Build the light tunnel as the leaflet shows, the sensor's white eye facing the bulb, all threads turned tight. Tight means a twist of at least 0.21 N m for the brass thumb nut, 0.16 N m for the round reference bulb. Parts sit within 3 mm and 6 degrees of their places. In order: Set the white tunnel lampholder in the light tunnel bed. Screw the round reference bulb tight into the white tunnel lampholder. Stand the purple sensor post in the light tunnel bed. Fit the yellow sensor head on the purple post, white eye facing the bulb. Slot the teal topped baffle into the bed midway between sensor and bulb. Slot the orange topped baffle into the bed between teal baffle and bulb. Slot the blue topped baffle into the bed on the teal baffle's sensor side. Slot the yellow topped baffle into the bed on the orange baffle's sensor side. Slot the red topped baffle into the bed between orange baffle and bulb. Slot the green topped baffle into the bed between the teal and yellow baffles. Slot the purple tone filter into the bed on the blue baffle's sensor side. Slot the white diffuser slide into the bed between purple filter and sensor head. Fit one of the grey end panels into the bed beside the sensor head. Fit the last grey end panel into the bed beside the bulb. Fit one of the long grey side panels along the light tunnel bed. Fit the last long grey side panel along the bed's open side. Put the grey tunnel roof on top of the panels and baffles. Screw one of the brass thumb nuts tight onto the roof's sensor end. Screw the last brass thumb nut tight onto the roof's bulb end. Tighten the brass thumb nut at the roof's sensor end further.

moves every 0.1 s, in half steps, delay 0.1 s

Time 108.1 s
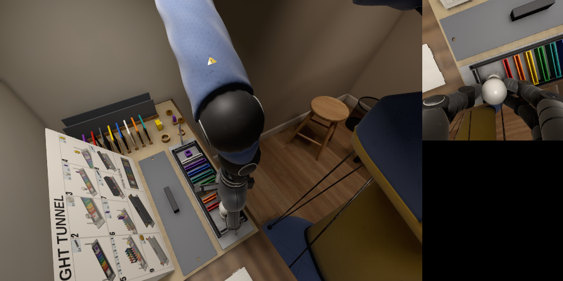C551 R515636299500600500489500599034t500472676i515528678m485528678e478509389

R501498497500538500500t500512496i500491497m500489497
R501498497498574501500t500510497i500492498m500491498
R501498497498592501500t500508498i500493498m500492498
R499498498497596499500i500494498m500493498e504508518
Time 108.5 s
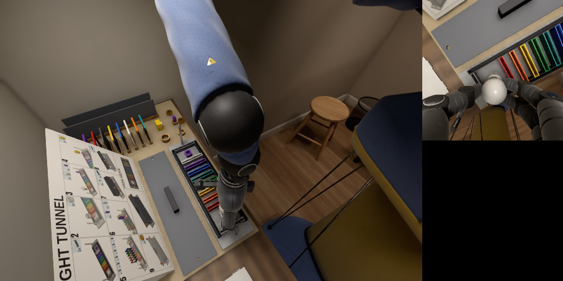C551 R515636299500600500516500599034t500472676i515529678m485528678e478510389

R499498498497596499500t500507498i500494499
R499498498500594500500
R502498499500594500500
R501498497498594501500e505506513
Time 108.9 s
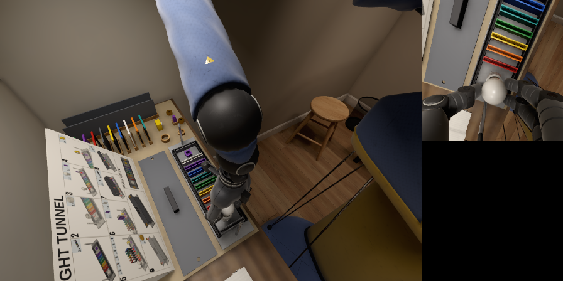C551 R515636299500600500576500565035t500471677i515529678m485529678e478512391

R502498499498594501500
R502498499500594500500
R502500499499594498500e500466494
R502500499500588500500t500505499i500496499m500494499
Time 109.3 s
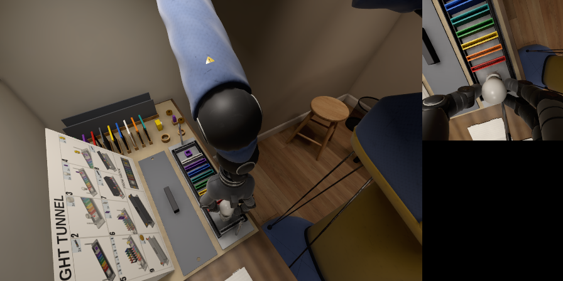C551 R514636300500600500600500500035t500471677i515529678m485529678e479513392

R501498497500554500500t500502500i500499500m500498500
R504498499500520500500t500499500i500501500m500501500
Rt500498500i500502500m500502500
Rt500497500i500504500m500504500
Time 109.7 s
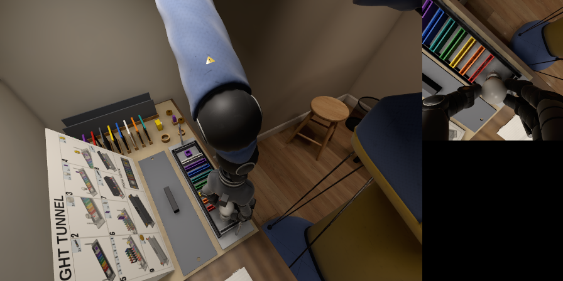C551 R514636300500600500591500459036t500470677i515529678m485529678e478509390

Rt500496500i500505500m500505500
Rt500495500i500505500
Ri500502500
hold
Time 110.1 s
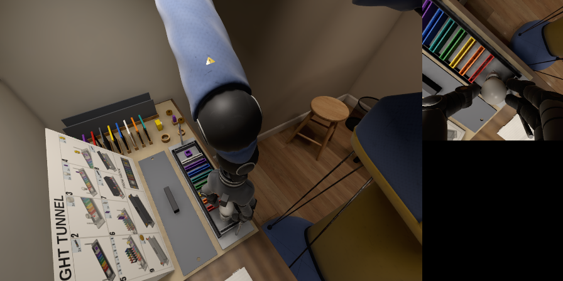C551 R514637300500600500591500459045t500466677i515534678m485534678e478509390

hold
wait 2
R501498497500462500500e503494508
R501498496500422500500
R502498495500406500500
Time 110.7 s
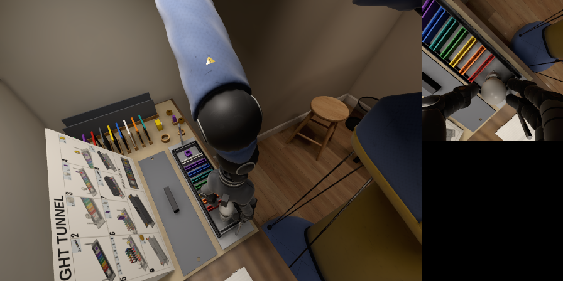C551 R514637300500600500595500469048t500464677i515535678m485535678e478508390

R503498497501406502500e501494504
R503498497501406502500
R503496497501406502500
R505498496500406500500e502490506
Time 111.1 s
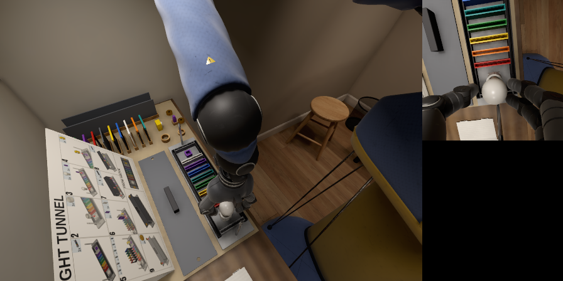C551 R514636299500600500593500538048t500464677i515535678m485535678e478507389

R506498498500406500500
R505498496503406501500
R504498499503406501500t500505500i500496500m500495500
R503498497501406502500t500506500i500495500e501492504
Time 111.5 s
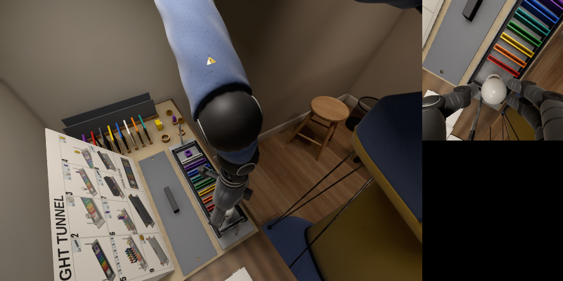C551 R515637299500600500547500589048t500464677i515535678m485535678e478505387

R504498499500414500500t500506500i500495500m500495500
R504496499500446500500t500504500i500495500m500495500
R504498499500480500500t500504498i500498499m500497499
Rt500509497i500494498m500494498
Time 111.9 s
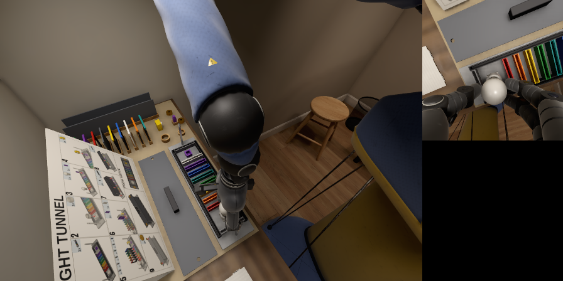C551 R515637299500600500491500600038t500470677i515530678m485530678e477504387

R501498497t500513495i500491497m500491497
R501496497500508500500t500513496
R501496497500540500500i500490497m500490497
R501496497500574500500t500514496i500489497m500489497e503504514
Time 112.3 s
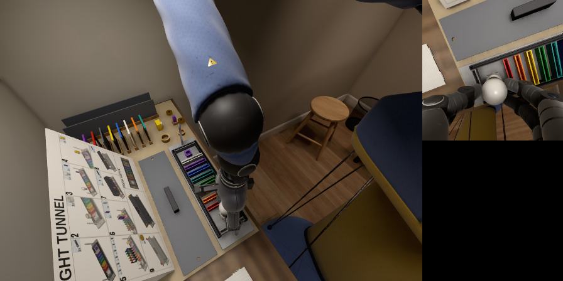C551 R515637299500600500491500600035t500472676i515529677m485529678e477504387

R502496499500590500500
R500496500500594500500
R500496500500594500500t500513496e505510513
R501496497500594500500
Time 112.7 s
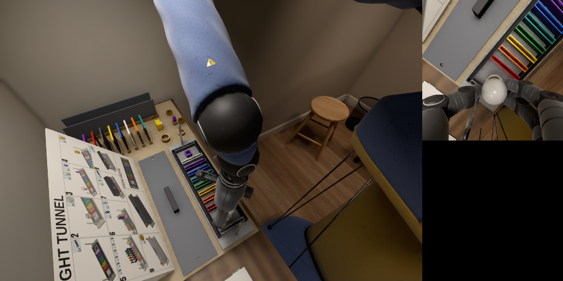C551 R515637299500600500549500587034t500472676i515529677m485528678e478506388

R501496497498594501500e504504511
R502496499498594501500t500512497i500490498m500490498
R502496499500594500500
R502496499499594498500t500511496i500491498e505506513
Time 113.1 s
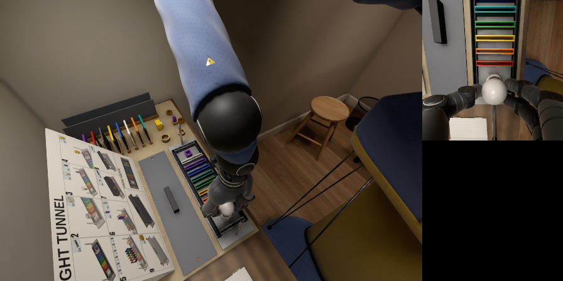C551 R514637300500600500594501535034t500472676i515529677m485528678e478507389

R503498501499594498500t500511496m500491497
R503498501500588500500t500507498i500494499m500493498
R502496499500556500500t500502500i500498500m500498500
Rt500499500i500501500m500501500
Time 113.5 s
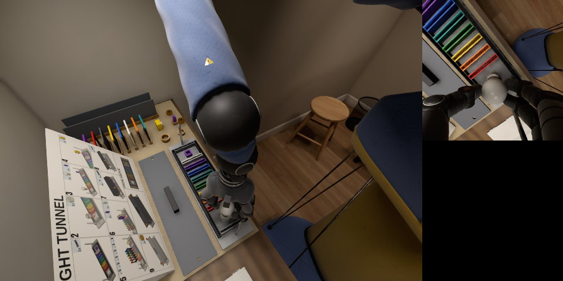C551 R514637300500600500595500468034t500472676i515529678m485529678e478509390

R503498497500504500500t500498500i500502500m500502500
Rt500497500i500503500m500503500
Rt500496500i500504500m500504500
Rt500494500i500505500m500504500
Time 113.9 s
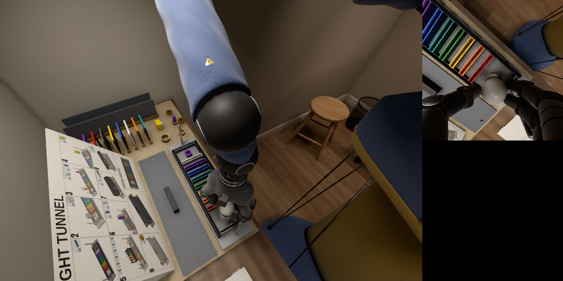C551 R514637300500600500591500459039t500469677i515531678m485531678e478509390

Rt500496500i500502500
hold
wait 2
R502496499
hold
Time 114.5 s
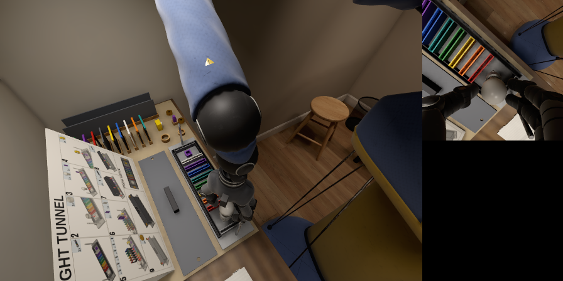C551 R514637300500600500591500459048t500464677i515535678m485534679e478509390

hold
hold
R503498497500460500500e502494506
R503498497500422500500
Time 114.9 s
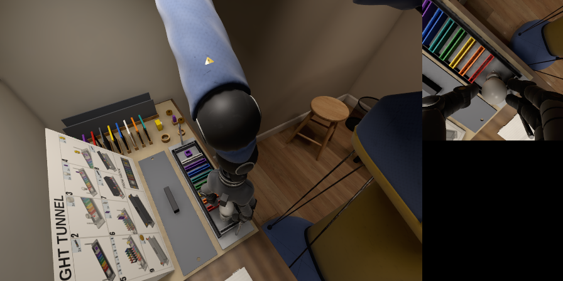C551 R514637300500600500592500462048t500464677i515535678m485534679e478509390

R502498495501406502500
R503498497501406502500e501496504
R503498497501406502500
R503498497501406502500e501490504
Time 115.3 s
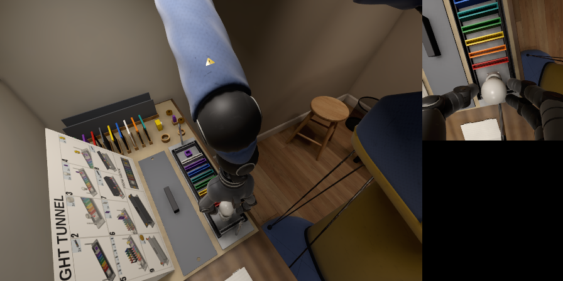C551 R514637300500600500596500529048t500464677i515535678m485534679e478508389

R503498497502406499500
R503496497502406499500
R505498496501406502500e501494502
R505498496501406502500t500504500i500496500m500495499
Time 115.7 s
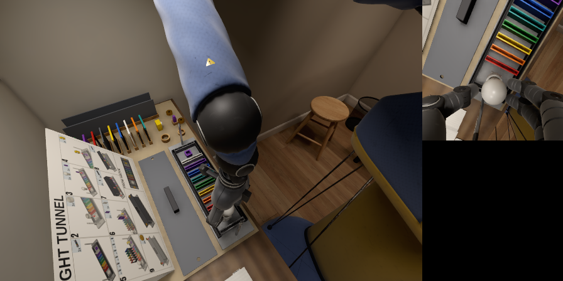C551 R515637299500600500554500584048t500464677i515535678m485535679e478506388

R506498498500406500500t500505500i500495500m500494499
R504498499500412500500t500505500i500495500m500494500e503492509
R502498499500444500500t500504500i500495500m500496500
Rt500503499i500498499m500499499
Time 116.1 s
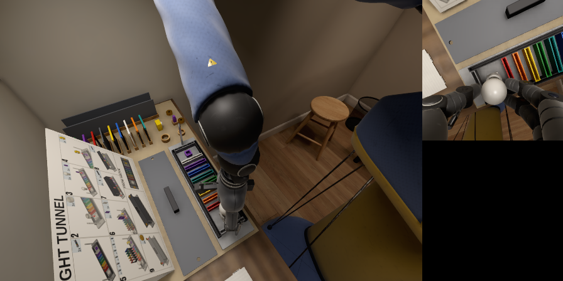C551 R515637299500600500492500600039t500469677i515530678m485530678e477504387

Rt500508497i500495498m500495498
Rt500512496i500492497m500491497
R504496499501506502500i500491498
R502496499500538500500t500512497i500490498m500489498
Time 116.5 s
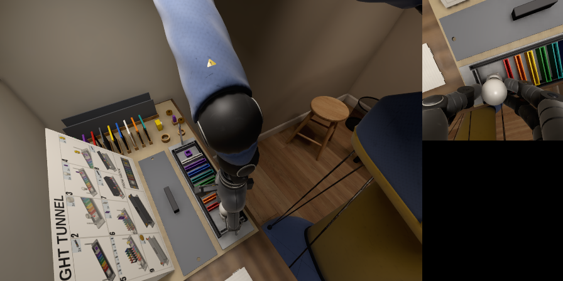C551 R515637299500600500489500599035t500471676i515529677m485529677e477504387

R501496497500574500500t500513496m500489497
R501496497500592500500t500514496i500489497m500488497
R501496497500594500500t500513496e503506514
R500496500500594500500i500490497m500489497
